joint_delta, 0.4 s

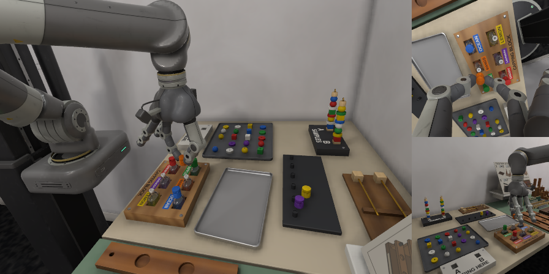R joints 85 51 103 122 -76 96 -143, 436 -66 122, -6 3 -100, -87 48 6, 13, tips 0 -20 175, 30 125 157, 0 17 178, -30 126 156. Torso joints 609. Base. Camera 606 -521 391, -20 88 -43, 98 17 -11

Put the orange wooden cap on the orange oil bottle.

R496501496501498499495487t500514494i500501499m500477490r500501499 B500500500
